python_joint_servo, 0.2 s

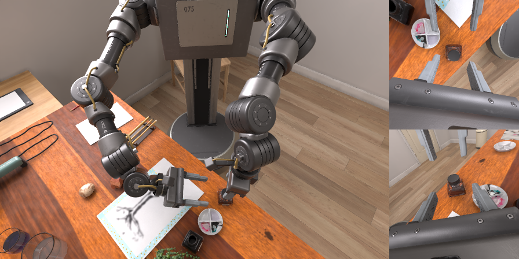R joints 71 23 -91 57 -25 44 -128, 665 -47 818, 5 94 -35, 100 -6 0, 70. L joints 103 -11 -139 42 -49 52 52, 670 27 866, -4 -17 -98, -96 27 0, 55. Torso joints 641. Camera 904 -72 1444, -61 1 -79, 5 100 -2
right.servo_j([1.243, 0.408, -1.583, 0.990, -0.431, 0.772, -2.227])
right.gripper.move(0.070)
left.servo_j([1.791, -0.188, -2.422, 0.731, -0.855, 0.902, 0.910])
left.gripper.move(0.055)
torso.move(0.641)

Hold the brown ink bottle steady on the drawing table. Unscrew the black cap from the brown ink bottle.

right.servo_j([1.243, 0.408, -1.582, 0.990, -0.431, 0.770, -2.227])
right.gripper.move(0.066)
left.servo_j([1.791, -0.186, -2.421, 0.734, -0.855, 0.900, 0.910])
left.gripper.move(0.041)
